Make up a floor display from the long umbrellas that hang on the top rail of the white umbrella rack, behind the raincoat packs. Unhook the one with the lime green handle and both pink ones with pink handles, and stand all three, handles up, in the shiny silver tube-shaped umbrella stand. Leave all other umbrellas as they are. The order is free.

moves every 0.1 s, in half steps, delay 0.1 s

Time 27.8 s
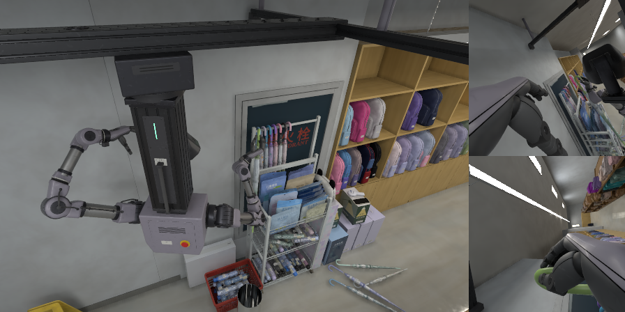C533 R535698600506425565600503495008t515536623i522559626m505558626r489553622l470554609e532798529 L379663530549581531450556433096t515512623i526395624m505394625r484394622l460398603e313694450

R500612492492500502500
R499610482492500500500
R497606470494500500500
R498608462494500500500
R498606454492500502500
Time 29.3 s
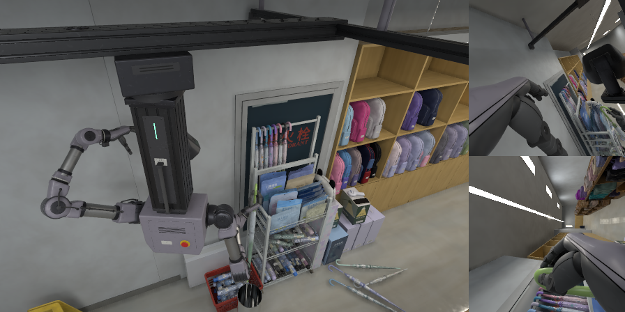C533 R533784571506433574600502495008t516535623i521559625m505558625r489553622l470554609e504821458 L379663530549581531450556433096t515512623i526395624m505394625r484394622l460398603e313694450

R497610468502500500500
R499610468502500498500
R499604470
R499600474
R499590480
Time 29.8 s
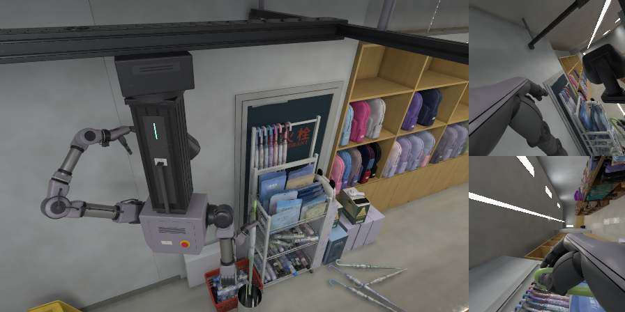C533 R532812562505432573600501495008t516535623i521559625m505558625r489553622l470554609e491822456 L379663530549581531450556433096t515512623i526395624m505394625r484394622l460398603e313694450

R501578484
R500564488
R500550492
R500534496
R500518496
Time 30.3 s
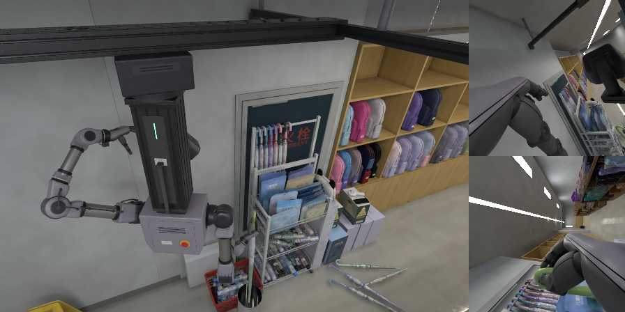C533 R532828559505432573600501495008t516535623i521559625m505558625r489553622l470554609e489824460 L379663530549581531450556433096t515512623i526395624m505394625r484394622l460398603e313694450

R500506498
hold
hold
R502500512t504527489m500489495
R501504524
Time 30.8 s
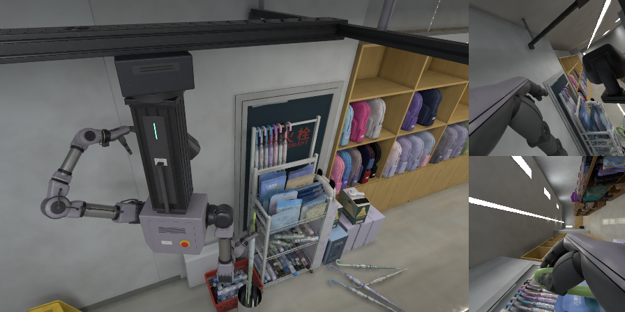C533 R532829560505432573600502495008t515535624i521559625m505558625r489553622l470554609e489824461 L379663530549581531450555433096t515512623i526395624m505394625r484394622l460398603e313694450

R500510538
R500518544498500498500
R502528542t506528487
R503538532
R501546516
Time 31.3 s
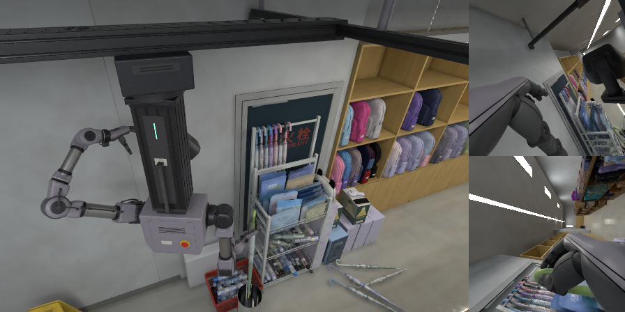C533 R533836569504432573600500495008t515534624i521558625m505557625r489553622l470554609e489827473 L379663530549581531450556433096t515512623i526395624m505394625r484394622l460398603e313694450

R500552506500500500500
R500554500
R500552500
R500552494
R499550486
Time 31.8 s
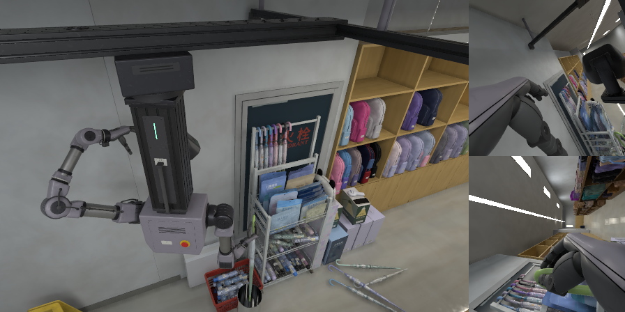C533 R533850569504432573600500495008t515535624i521558625m505557625r489553622l470554609e489827486 L379663530549581531450556433096t515512623i526395624m505394625r484394622l460398603e313694450

R499548478
R499542474
R499534476
R499524482
R500512490
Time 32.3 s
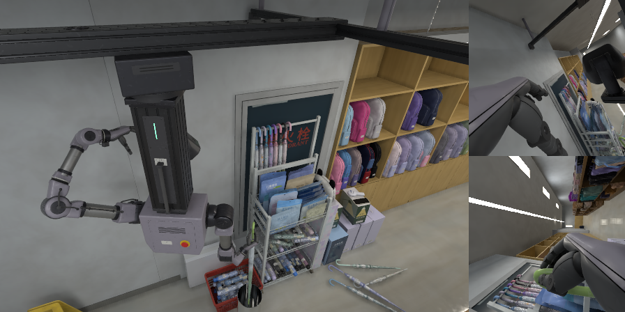C533 R532860563504432573600500495008t515534624i521558625m505557625r489553622l470554609e489826495 L379663530549581531450556433096t515512623i526395624m505394625r484394622l460398603e313694450

hold
hold
hold
R500500502 L500502500
R500504502e500506504 L500506500
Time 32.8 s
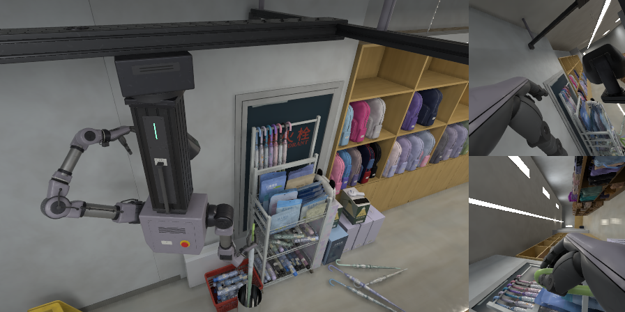C533 R532861563504432573600500495008t515534624i521558625m505557625r489553622l470554609e489826496 L379663530549581531450555433096t515512623i526395624m505394625r484394622l460398603e313694450

R500512502e500514500 L500512500e500512500
R500520500e500522496 L500520500e502520498
R500526500e500530494 L500526500e502526498
R500532500e500534496 L500532500e502532500
R500540500e500540502 L500538500e500540500
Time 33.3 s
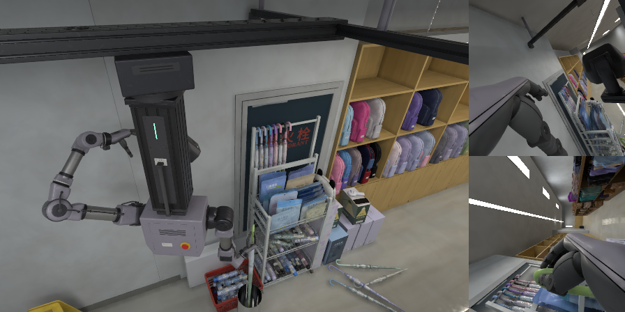C533 R532866563504432573600500495008t515534624i521558625m505557625r489553622l470554609e489832497 L379669530549581531450555433096t515512623i526395624m505394625r484394622l460398603e313700450

R502544500e502540512 L500544500e498544500
R502548502e503536534 L500550500e494548502
R502548502e503536530 L500548500e494548502
R500544504e501538516 L500544500e498544500
R500544500e500540512 L500542500e500542500
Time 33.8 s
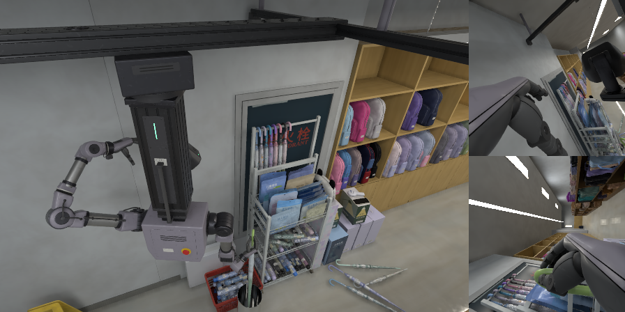C533 R532879563504432573600500495008t515534624i521558625m505557625r489553622l470554609e489841502 L379681530549581531450556433096t515512623i526395624m505394625r484394622l460398603e312712451

R500544502e500542506 L500542500e500544500
R500540502e500542498 L500540500e500542500
R500538500e500544488 L500540500e502540500
R500540500e500540502 L500540500e500540500
R500542502e500542500 L500540500e500540500
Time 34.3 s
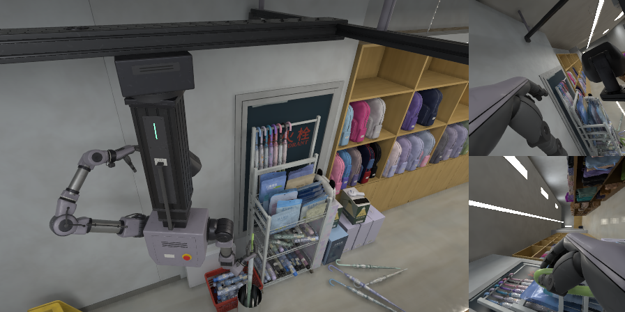C533 R532890563504432573600500495008t515534624i521558625m505557625r489553622l470554609e489852503 L379692530549581531450555433096t515512623i526395624m505394625r484394622l460398603e312723451

R502538504e500544488 L500538500e502540498
R502540500e500542500 L500542500e500542500
R500542500e502538508 L500542500e500542500
R500542502e500540504 L500540500e500542500
R500540502e500544496 L500540500e502540500
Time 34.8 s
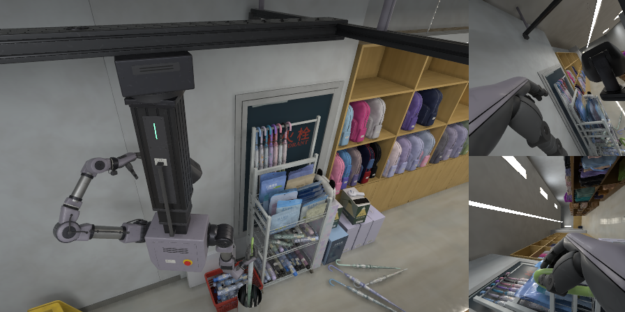C533 R532900563504432573600500495008t515534624i521558625m505557625r489553622l470554609e489863503 L379703530549581531450556433096t515512623i526395624m505394625r484394622l460398603e312734451

R502540500t506528488m500489493e500542494 L500540500e502540500
R500540502e500542496 L500540500e502540500
R500540500e500542496 L500540500e502540500
R500542500e500542498 L500540500e500540500
R502540500e500542498 L500540500e500540500
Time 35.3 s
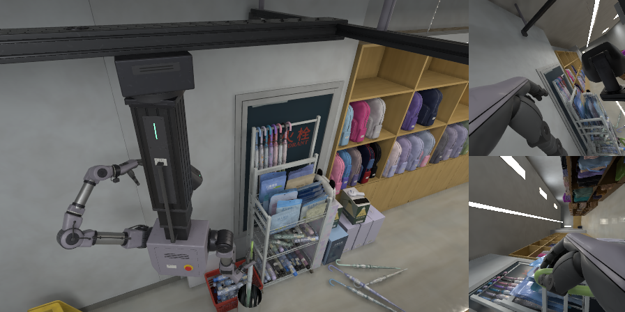C533 R532911563504432573600500495008t515534624i521558625m505557625r489553622l470554609e489874503 L379714530549581531450556433096t515512623i526395624m505394625r484394622l460398603e312745451

R502540502e500540502 L500540500e500540500
R500542502e500540504 L500542500e500542500
R500542502e500542498 L500542500e500542500
R500540502e500544492 L500540500e502540500
R500540500e501546486 L500538500e502538498
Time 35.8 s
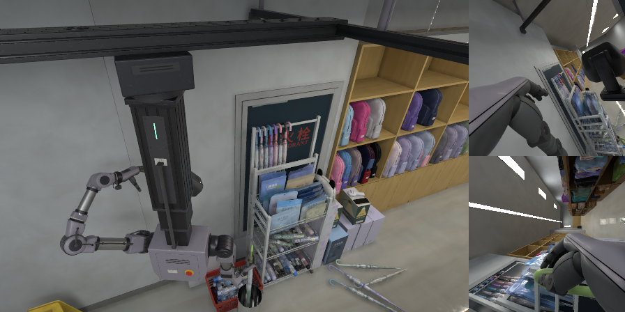C533 R532922563504431573600500495008t515534624i521558625m505557625r489553622l470554609e489885503 L379724530549581531450556433096t515512623i526395624m505394625r484394622l460398603e312755451

R500544500e500544500 L500542500e500542500
R500542500e500542496 L500542500e500540500
R500542502e500542504 L500544500e500544500
R502540500e500542494 L500540500e502540500
R502540502e500542496 L500540500e502540500
